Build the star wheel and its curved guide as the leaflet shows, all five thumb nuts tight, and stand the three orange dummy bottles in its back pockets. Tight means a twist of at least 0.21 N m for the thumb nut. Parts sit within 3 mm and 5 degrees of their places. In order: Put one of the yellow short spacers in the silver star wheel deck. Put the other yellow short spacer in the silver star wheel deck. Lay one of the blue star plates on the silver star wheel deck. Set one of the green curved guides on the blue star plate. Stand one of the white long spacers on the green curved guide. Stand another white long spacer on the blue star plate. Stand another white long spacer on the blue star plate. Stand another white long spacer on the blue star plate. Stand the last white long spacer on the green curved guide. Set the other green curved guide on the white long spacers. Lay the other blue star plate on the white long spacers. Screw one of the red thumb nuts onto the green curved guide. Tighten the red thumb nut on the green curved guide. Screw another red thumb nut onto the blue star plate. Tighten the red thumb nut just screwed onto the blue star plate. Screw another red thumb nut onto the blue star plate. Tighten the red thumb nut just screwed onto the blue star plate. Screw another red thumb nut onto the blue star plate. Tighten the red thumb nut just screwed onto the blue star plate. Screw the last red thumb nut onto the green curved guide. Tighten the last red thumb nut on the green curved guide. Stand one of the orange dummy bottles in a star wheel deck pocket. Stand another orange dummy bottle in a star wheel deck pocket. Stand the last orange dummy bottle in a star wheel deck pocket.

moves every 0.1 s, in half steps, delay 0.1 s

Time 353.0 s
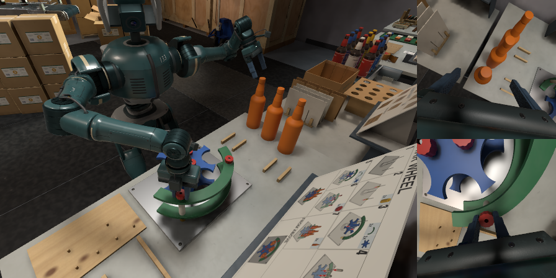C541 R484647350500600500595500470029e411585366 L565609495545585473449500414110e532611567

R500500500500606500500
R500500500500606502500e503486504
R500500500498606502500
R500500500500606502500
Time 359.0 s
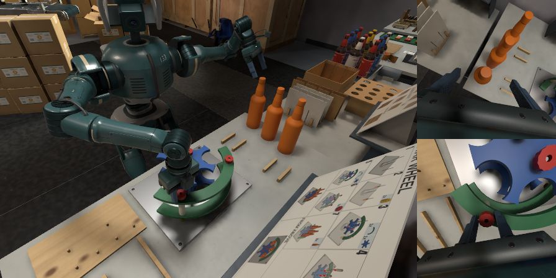C541 R484647350500600500571500570038e411587366 L565609495545585473449500414110e532610567

R500500500500500500500
hold
R500500500500500500462
hold
hold
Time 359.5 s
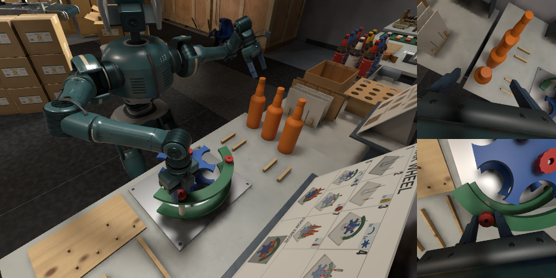C541 R484647350500600500570500571032e411587366 L565609495545585473449500414110e532610567

hold
R500500500500508500500
R500500500500544500500
R500500500500582500500
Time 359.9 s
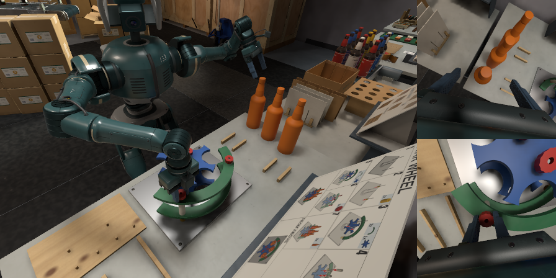C541 R484647350500600500572500570029e411587366 L565609495545585473449500414110e532610567

R500500500500602500500
R500500500498606500500
R500500500498606500500e502488502
R500500500500604500500
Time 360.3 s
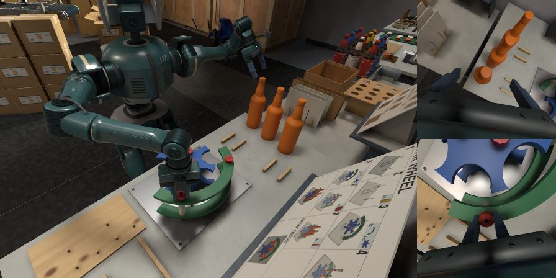C541 R484647350500600500600500508029e411586366 L565609495545585473449500414110e532610567

R500500500500604500500
R500500500498606502500
R500500500498606502500
R500500500500606502500e503486504
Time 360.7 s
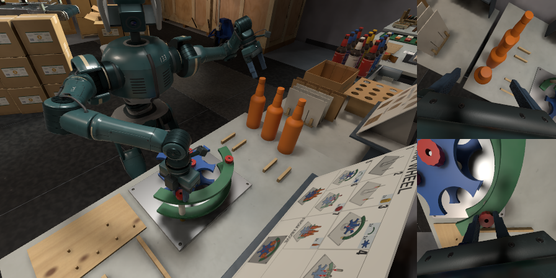C541 R484647350500600500577500436029e411584367 L565609495545585473449500414110e532610567

R500500500500606500500
R500500500500604502500
R500500500500604502500
R500502500500606502500
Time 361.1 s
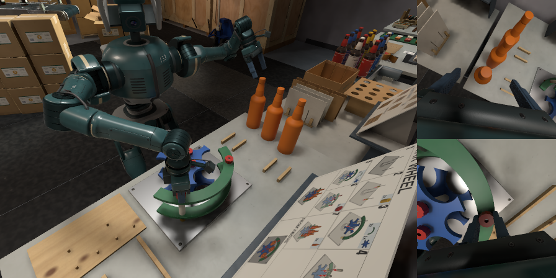C541 R484647350500600500509500400029e412582367 L565609495545585473449500414110e532610567

R500500500500606502500
R500500500500606502500e505482507
R500500500500606502500
R500502500500606502500
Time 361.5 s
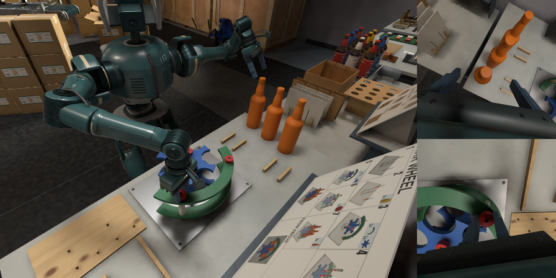C541 R484647350500600500444500417029e412580368 L565609495545585473449500414110e532610567

R500502500498604502500
R500502500500604502500
R500502500500606502500
R500502500500606502500
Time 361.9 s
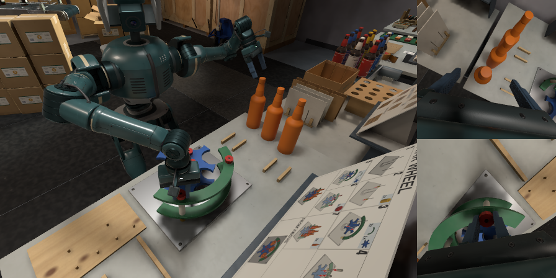C541 R484647350501600500400501491029e413577369 L565609495545585473449500414110e532610567

R500502500500606502500
R500502500500606502500
R500502500500606502500e511482509
R500502500500606502500
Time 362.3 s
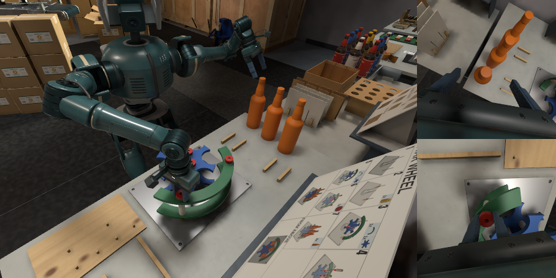C541 R484647350501600500423501564029e413575370 L565609495545585473449500414110e532610567

R500502500500604502500
R500502500500598502500
R500502500500562502500
R500502500502522502500
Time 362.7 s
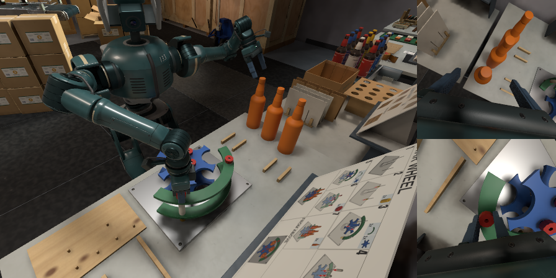C541 R484647350501600500489501599029e415571371 L565609495545585473449500414110e532610567

hold
hold
R500502500500500502510
R500502500500500502509
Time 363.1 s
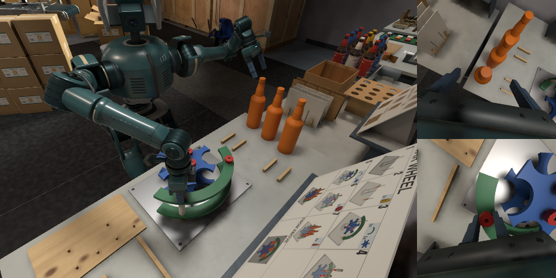C541 R484647350500600500499500600029e415571372 L565609495545585473449500414110e532610567

hold
hold
R500498500500492500500
R500498500502456500500
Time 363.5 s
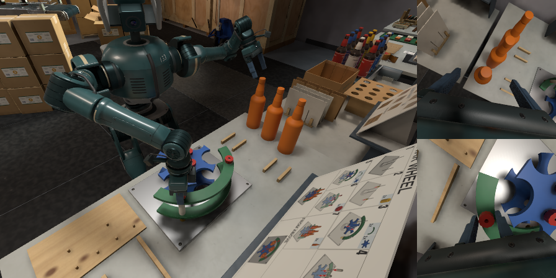C541 R484647350500600500499500600038e416571372 L565609495545585473449500414110e532610567

R498500500502418500500
R500500500500400500500
R500500500500394498500
R500500500500394500500
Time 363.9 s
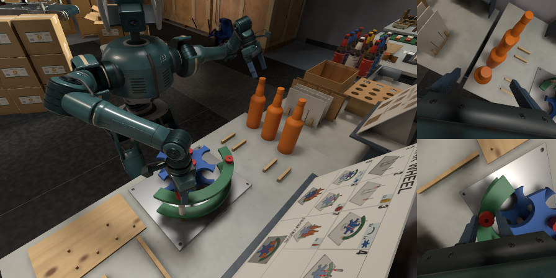C541 R484647350500600500451500587038e415574370 L565609495545585473449500414110e532610567

R500500500500396500500
R500500500502396500500e496508497
R500500500502394500500
R500500500500394500500
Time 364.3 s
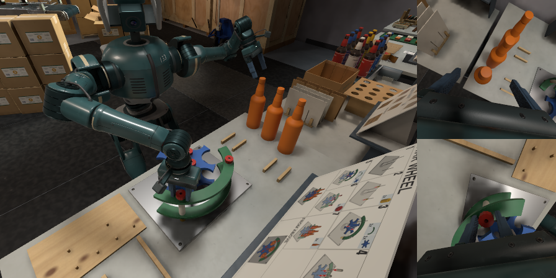C541 R484647350500600500404500527038e414576369 L565609495545585473449500414110e532610567

R500500500500394498500
R500500500500394500500
R500500500500396500500
R500500500502396500500
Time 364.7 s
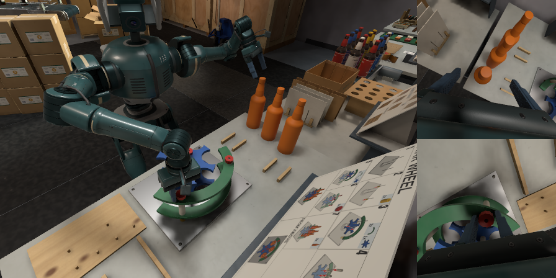C541 R484647350500600500413500450038e413579368 L565609495545585473449500414110e532610567

R500502500502394500500
R500500498500394498500e498504498
R500500500500394498500
R500500500500396500500
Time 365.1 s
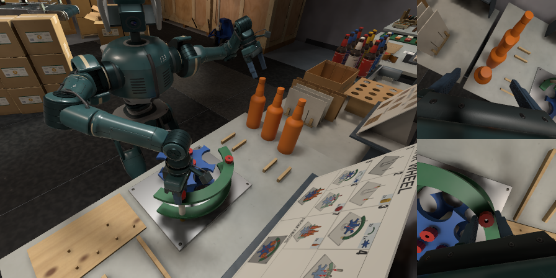C541 R484647350500600500483500401038e412581367 L565609495545585473449500414110e532610567

R500500500500396500500
R500500500500394500500
R500500500502394500500
R500500500502394500500
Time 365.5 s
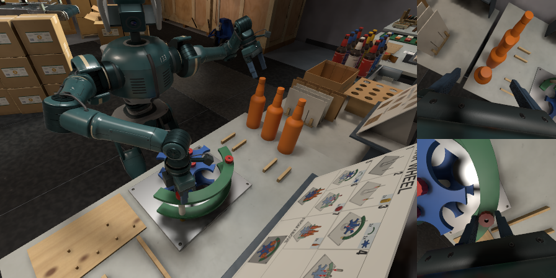C541 R484647350500600500558500418038e411584367 L565609495545585473449500414110e532610567

R500500500500394500500
R500500500500394500500e500502500
R500500500500396500500
R502500500500396500500
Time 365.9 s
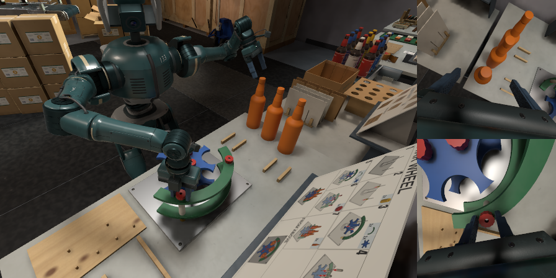C541 R484647350500600500599500483038e411585366 L565609495545585473449500414110e532611567

R500500500500394500500
R500500500502394500500
R500500500502402500500
R500500500500438500500
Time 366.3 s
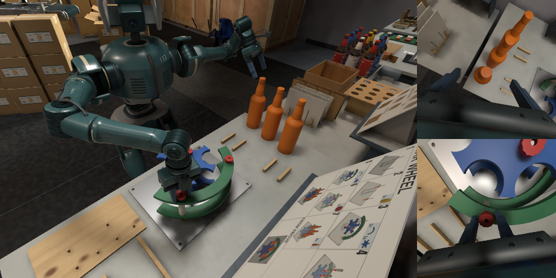C541 R484647350500600500582500557038e411587366 L565609495545585473449500414110e532611567

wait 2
R500500500500500500500
hold
R500500500500500500462
hold
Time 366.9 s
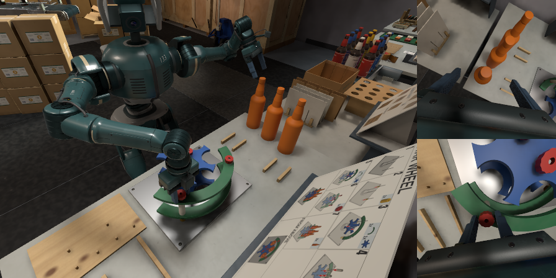C541 R484647350500600500570500571038e411588366 L565609495545585473449500414110e532611567

hold
hold
R500500500500508500500
R500500500500544500500e500488502
